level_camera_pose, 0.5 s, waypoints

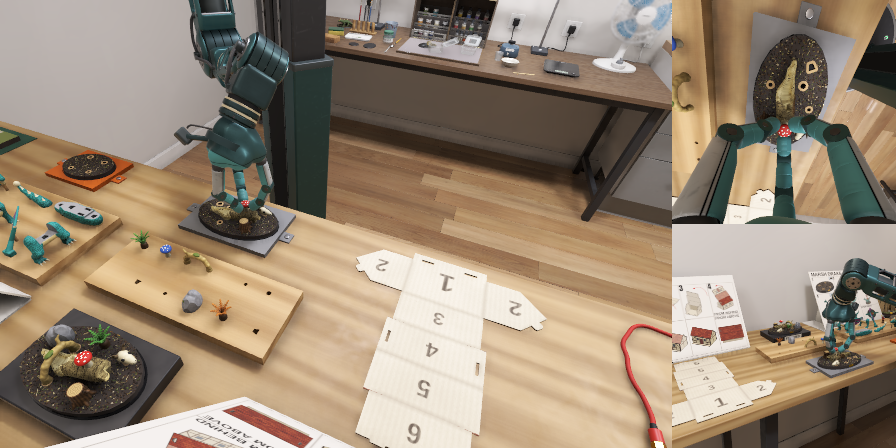R -148 415 525, 0 100 -1, 64 1 77, 13, tips 0 -14 152, 13 7 152, -14 8 152. Base. Camera 477, 3 66 75, 100 -5 0
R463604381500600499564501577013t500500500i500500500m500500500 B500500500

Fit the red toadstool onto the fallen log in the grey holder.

R463605381500600499564501577015t500499500i501501500m499501500
